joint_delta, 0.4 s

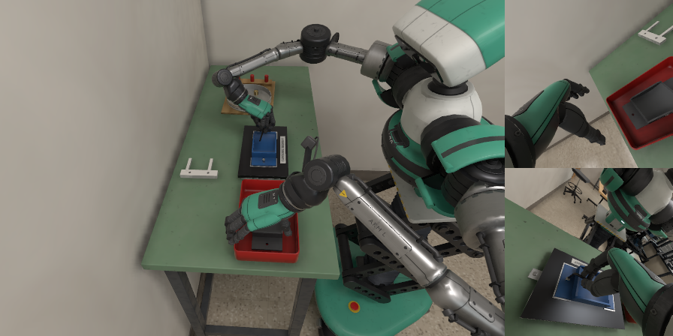R joints 106 32 -105 68 131 -114 -130, 475 -186 79, -13 0 -99, -98 18 12, 0, tips 16 38 124, 24 53 126, 7 54 125, -10 43 56, -22 42 51. L joints 95 83 -69 129 74 -78 46, 464 279 169, 0 0 -100, -100 1 0, 96, tips 15 10 124, 21 -102 125, 4 -104 125, -12 -104 121, -28 -102 104. Torso joints 211. Base. Camera 448 622 695, 6 -70 -71, -100 -7 -2

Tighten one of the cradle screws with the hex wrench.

R497498500502497502498500t503515495i498491497m499493496r500500500l500500501 Lt500501500i500499500m500501500r500500500l500498500 B500500500
